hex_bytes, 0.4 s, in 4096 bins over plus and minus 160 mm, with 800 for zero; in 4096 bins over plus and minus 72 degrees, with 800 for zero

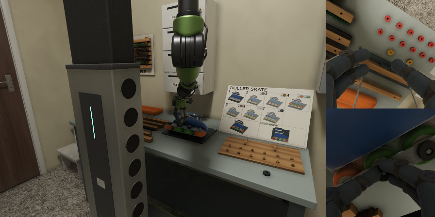R 84 339 953, -1 100 0, 51 0 -86, 3, tips 0 -9 141, 12 6 144, -12 17 146. L -422 148 1178, 0 100 0, -98 0 20, 28, tips 0 23 146, 12 -22 146, -12 -22 146. Base. Camera 426, -1 26 97, 100 3 0

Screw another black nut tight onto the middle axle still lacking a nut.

8097FC8028077FD8F8FF680081280D8008008008007F38048077F77FA800800800C6A8008008008008008008008008008047FF800
